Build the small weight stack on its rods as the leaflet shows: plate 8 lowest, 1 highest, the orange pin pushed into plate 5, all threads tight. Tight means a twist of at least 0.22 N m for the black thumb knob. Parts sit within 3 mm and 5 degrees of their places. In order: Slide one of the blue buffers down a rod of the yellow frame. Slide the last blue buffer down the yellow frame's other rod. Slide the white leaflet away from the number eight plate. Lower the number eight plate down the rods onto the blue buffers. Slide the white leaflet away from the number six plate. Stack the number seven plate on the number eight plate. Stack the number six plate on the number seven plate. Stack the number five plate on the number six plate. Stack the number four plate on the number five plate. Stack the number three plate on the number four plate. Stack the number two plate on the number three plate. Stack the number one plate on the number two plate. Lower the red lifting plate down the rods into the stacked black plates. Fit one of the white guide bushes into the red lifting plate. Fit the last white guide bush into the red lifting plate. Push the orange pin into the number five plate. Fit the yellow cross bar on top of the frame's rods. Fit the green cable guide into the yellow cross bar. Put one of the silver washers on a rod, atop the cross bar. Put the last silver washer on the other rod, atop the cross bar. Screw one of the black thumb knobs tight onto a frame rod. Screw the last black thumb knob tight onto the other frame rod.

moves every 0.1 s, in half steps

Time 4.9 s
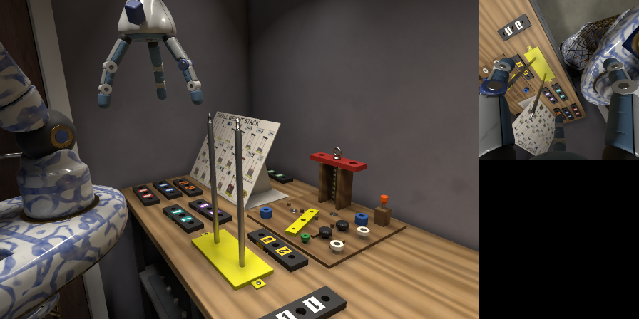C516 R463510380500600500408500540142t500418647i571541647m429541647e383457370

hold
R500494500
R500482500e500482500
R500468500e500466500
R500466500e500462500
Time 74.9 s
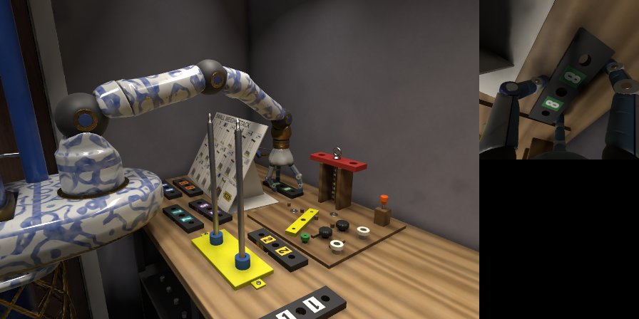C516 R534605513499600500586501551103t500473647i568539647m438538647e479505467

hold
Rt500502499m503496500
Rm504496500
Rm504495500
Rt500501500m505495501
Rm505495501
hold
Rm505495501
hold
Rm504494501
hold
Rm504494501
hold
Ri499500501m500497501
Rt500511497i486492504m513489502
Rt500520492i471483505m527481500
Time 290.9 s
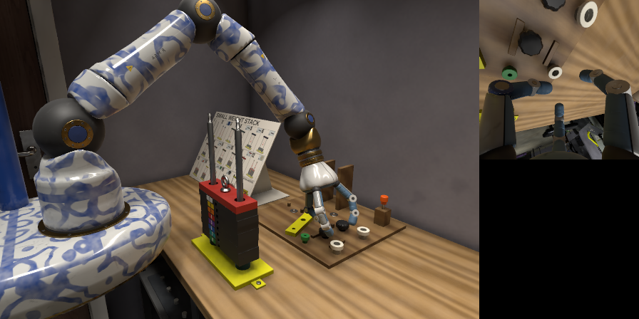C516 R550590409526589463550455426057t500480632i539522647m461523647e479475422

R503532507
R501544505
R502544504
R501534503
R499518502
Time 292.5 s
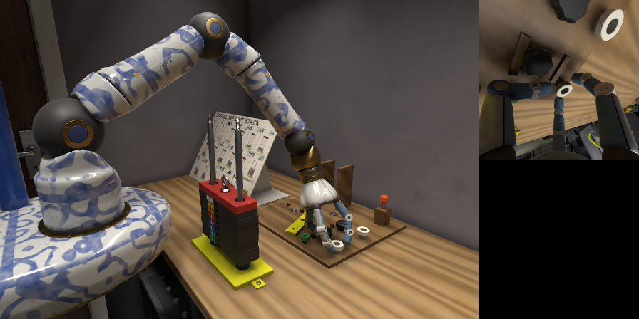C516 R551601410526589463550455426038t500480632i526515651m473515651e483483426

Ri490494499m510494499
Ri489493498m511494498
Ri488493497m512494497
Ri487494496m513495496
Ri487496496
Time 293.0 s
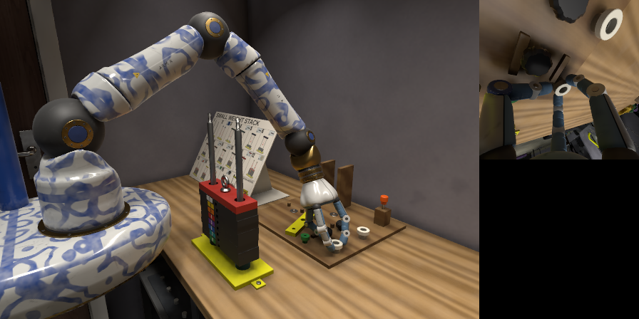C516 R551600410526589463550455426027t500480632i520509651m480509651e483483426

R498498499m512497496
R498486499i488498496
R497466501
R492434502500502500500
R479406504499506502500
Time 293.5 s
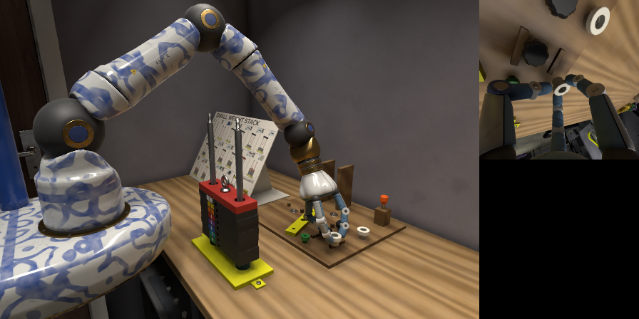C516 R550593410526589463550455426026t500480632i520508651m479508651e479477424

R464392506499508502500
R451384508500510500500
R445380509500512500500e431424463
R445380509499514502500
R445378506499514502500
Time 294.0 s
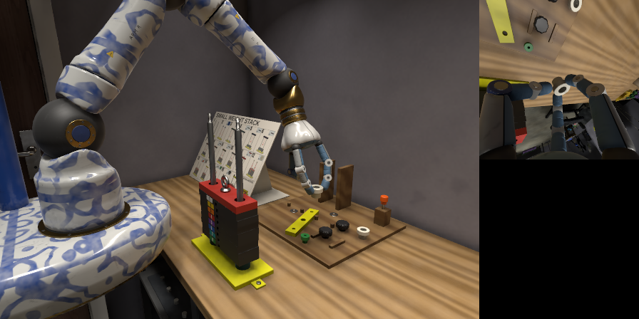C516 R538562412523589461543455422026t500480632i520508651m479508651e462457416

R444380508499514502500
R443380510498514503500
R443384510498514503500
R433390511499514502500
R418396511499516502500
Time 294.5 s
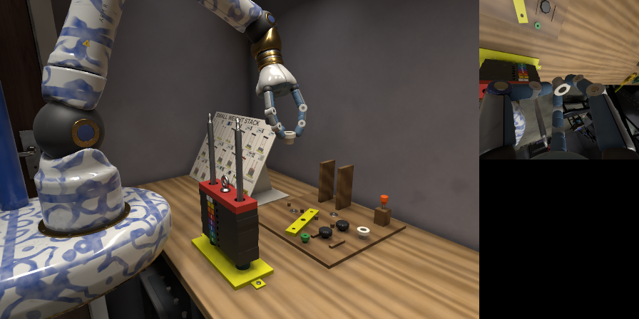C516 R522531414518589459534455417026t500480632i520508651m479508651e444445403

R403410513499516502500
R394428517498516503500
R385450519498516503500
R384468518498514503500
R396482517498512503500
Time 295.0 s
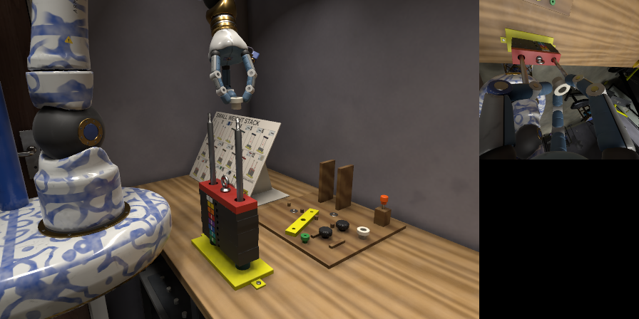C516 R493514418513589457523455414026t500480632i520508651m479508651e430440388

R417492513499510502500
R443498510499508502500
R464500506
R482500503
R495500501
